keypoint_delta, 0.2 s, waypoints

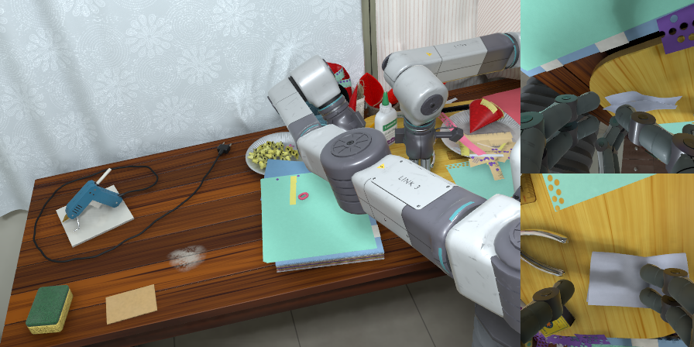R 213 845 1010, 3 97 24, -11 24 -96, 57, tips 0 -38 145, 12 36 146, -12 36 146. L 124 819 988, 45 81 -38, 49 13 86, 13, tips 0 16 146, 12 -15 146, -12 -15 146. Camera 917, -9 62 78, 99 14 0

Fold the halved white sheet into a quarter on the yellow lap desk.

R500510498501498508499502500i500500500m500500500 L501499500500502503495500495t500501500i500500499m500500499
